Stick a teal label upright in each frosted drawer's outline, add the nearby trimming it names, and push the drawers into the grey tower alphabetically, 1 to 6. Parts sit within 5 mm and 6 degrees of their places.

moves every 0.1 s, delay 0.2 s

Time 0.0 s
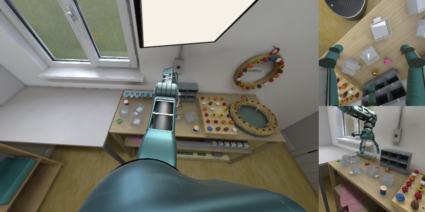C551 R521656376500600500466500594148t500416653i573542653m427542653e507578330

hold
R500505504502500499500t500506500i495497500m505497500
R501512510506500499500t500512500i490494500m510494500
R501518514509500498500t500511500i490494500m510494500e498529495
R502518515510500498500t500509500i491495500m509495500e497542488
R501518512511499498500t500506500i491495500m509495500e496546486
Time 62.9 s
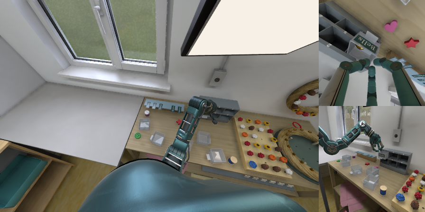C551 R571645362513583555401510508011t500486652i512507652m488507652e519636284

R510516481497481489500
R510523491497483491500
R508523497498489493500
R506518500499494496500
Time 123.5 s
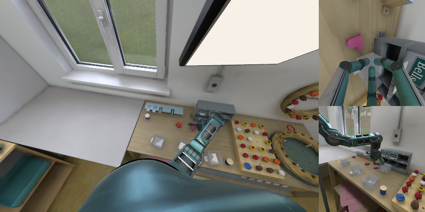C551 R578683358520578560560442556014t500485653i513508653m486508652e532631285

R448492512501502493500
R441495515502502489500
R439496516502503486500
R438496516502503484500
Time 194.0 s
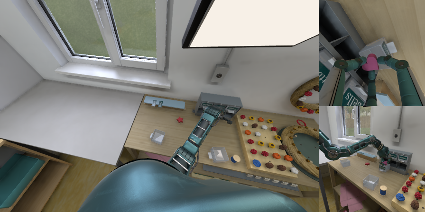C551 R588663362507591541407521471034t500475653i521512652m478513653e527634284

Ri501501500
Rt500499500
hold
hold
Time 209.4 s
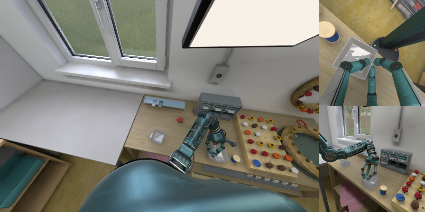C551 R580670301501583444400500498010t500486653i511506653m488507653e523637281

Rt500500499i494497499m505497499
Rt500505497i493496495m506496496
Rt500513493i485491489m514492490
Rt500520489i479488483m520488484
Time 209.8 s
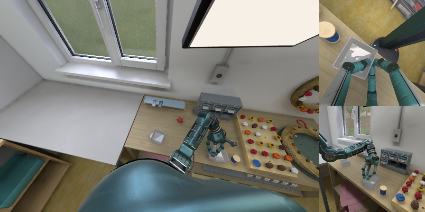C551 R580670301501583444400500498004t500488653i508505654m492505653e523637281

R500495500t500520488i478487483m521488484
R499485501500501499500m520488485
R499479504505504497500i479487484
R499478507513508494500t500519489i479487484
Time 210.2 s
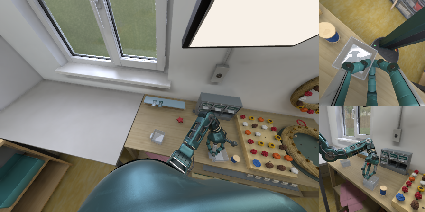C551 R580668301501583444400500498000t500490652i506503651m494504651e523636282

R499480507519512491500i480487484m519488485
R498483507524516489500
R498487506526518488500
R498490505527518489500i480487485m519488486
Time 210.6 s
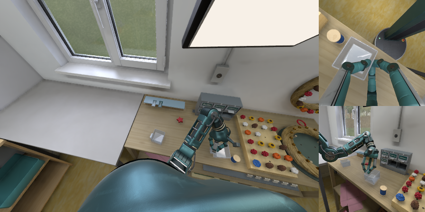C551 R579660304504593463401509512000t500490652i506503651m494504651e523636281

R498492505528519490500i480487485m519487486
R498492505529519491500i480487485m519487486
R498493505528519491500i480486485m519487486
R498494505528520492500i480486485m518487486
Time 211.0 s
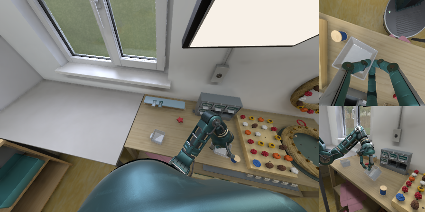C551 R579656308516599506412511547000t500490652i506503652m494503651e520641273

R498495506528520493500i478487483m521488484
R498496507529520494500
R498497508529520495500
R498497508529520495500
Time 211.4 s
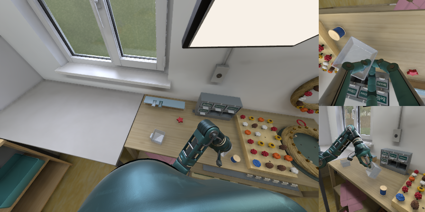C551 R578654312532586539431494572000t500490652i506503652m494503651e513645265

R497498509530521496500
R497499509531521497500
R497499509531521498500
R498499510531522499500
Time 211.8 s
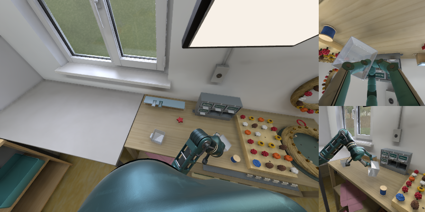C551 R578652316552562559453463580000t500490652i506503652m494503651e505648255

R498500511531522500500
R498500511531522501500
R497500511531522503500
R498500511531523504500
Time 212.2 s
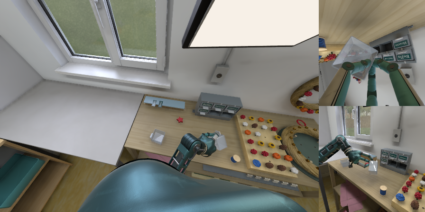C551 R577651321572534561477429566000t500490652i506503652m494503651e499649249

R498501511531523504500
R498501512532523505500
R498501512532523506500
R498501512531523507500
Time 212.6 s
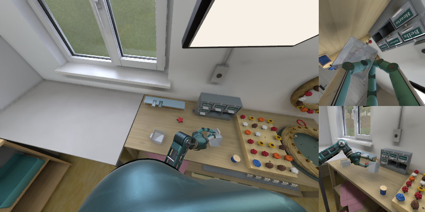C551 R577651326588514545500405531000t500490652i506503652m494503651e498649250

R498501512531522509500
R499502512531522510500
R499502512531523511500
R499502512531523512500
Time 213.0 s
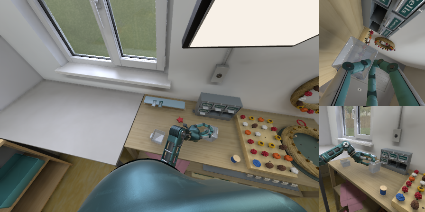C551 R576652330597511522513401490000t500490652i506503652m494503651e500648255

R499502511530522512500
R499503510529522513500
R499504510529521514500
R499504510529521515500
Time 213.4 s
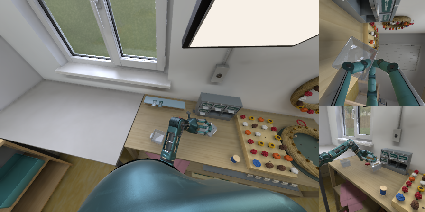C551 R576653334597524496518419444000t500490652i506503652m494503651e503646265

R500505509528521516500
R500505508527520516500
R500506507526519516500
R500507507524518516500
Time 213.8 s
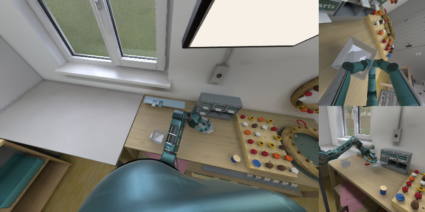C551 R575656338583553482507458409000t500490652i506503652m494503651e507643275

R501507507522516515500
R500508507519514514500
R500510509515512512500
R500513510512509509500
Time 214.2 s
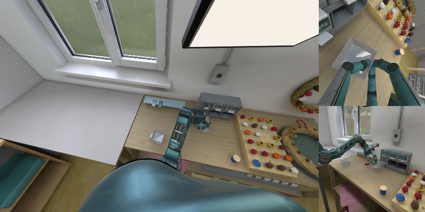C551 R575660341564575485490489401000t500490652i506503652m494503651e511641278

R501514511508506505500
R501514510504503502500
R500510507
hold
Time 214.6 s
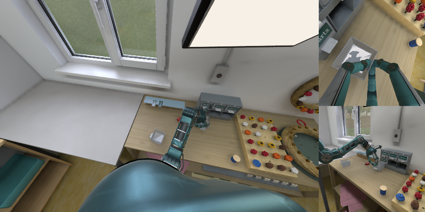C551 R575666346555583489480500402000t500490652i506503652m494503651e513641279

hold
hold
hold
R501503502502499499500
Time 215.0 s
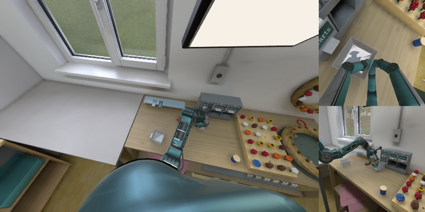C551 R575667347555582489480500402000t500490652i506503652m494503651e512641279

R502506505504498498500
R502507506505498498500
R502506506505498498500
R501504506
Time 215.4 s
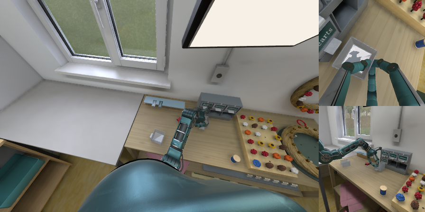C551 R575669348557582494483505402000t500490652i506503652m494503651e512641278

R501503505501499499500
hold
hold
hold
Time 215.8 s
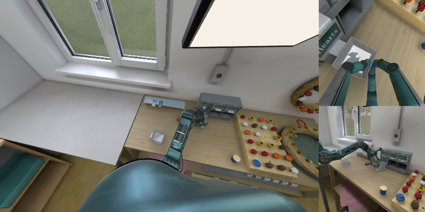C551 R576671351559581497484507402000t500489652i506503652m494503651e512641277

Rt500510495i488493492m511494493
Rt500499500i499500500m501500500
Ri501500500m499500500
Rt500499500i501501500m499501500
Rt500499499i502501499m498501499
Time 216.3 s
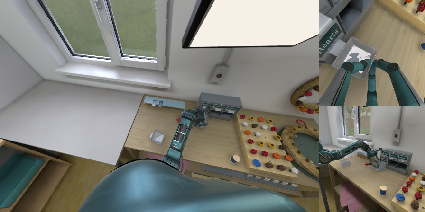C551 R576671351558581497484507402001t500488653i506504652m494504651e512641277

Rt500498499m498501499
Rt500497499i502501500m497502500
Ri502501500
R499497500t500499500i504502500m497502501
R497491501t500501501i503502501
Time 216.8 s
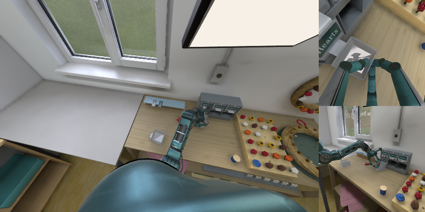C551 R576671350558581497484507402008t500484652i509505652m491505651e512642277

R493485501i503502501m498501501
R489481502m498501501
R480481505497498499500
R468484510493494497500
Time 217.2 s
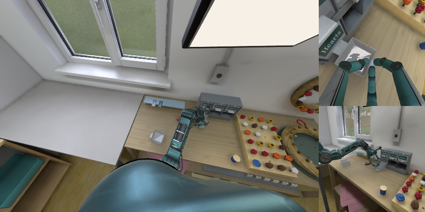C551 R575667351559581497484507402012t500485653i512507652m488507652e511641278

R459488514487487493500
R455493516479480489500
R455495516474475487500
R457497515473473487500
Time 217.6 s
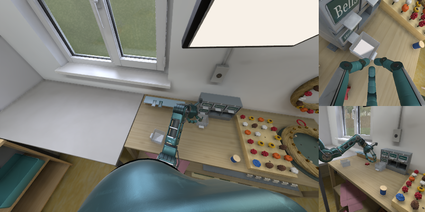C551 R560660355565576494498494400013t500485653i513507653m487507652e505640283

R460497514473473487500
R460497513473473486500
R460497513473473486500
R460497513473473487500
